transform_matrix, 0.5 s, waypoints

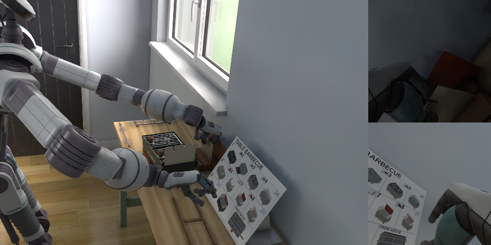R 647 -569 178, 59 -41 -70, 57 -40 72, 24, tips 21 27 153, 22 89 155, 8 54 93. L 899 -86 134, 12 49 -86, -99 13 -7, 16, tips 21 -40 153, 30 -76 155, 6 -76 154. Base. Camera 43 -1601 1053, 38 82 -43, 92 -39 7
right matrix: 0.572 0.573 0.587 0.647 0.820 -0.399 -0.410 -0.569 -0.001 0.716 -0.698 0.178; gripper: 0.024; thumb: 0.021 0.027 0.153; index: 0.022 0.089 0.155; middle: 0.008 0.054 0.093
left matrix: -0.074 -0.990 0.122 0.899 -0.862 0.125 0.492 -0.086 -0.502 -0.068 -0.862 0.134; gripper: 0.016; thumb: 0.021 -0.040 0.153; index: 0.030 -0.076 0.155; middle: 0.006 -0.076 0.154
base: 0.000 0.000 0.000

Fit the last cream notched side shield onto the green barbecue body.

right thumb: 0.020 0.027 0.153; index: 0.022 0.089 0.154; middle: 0.008 0.055 0.092
left gripper: 0.001; thumb: 0.021 -0.048 0.154; index: 0.030 -0.068 0.155; middle: 0.006 -0.069 0.154
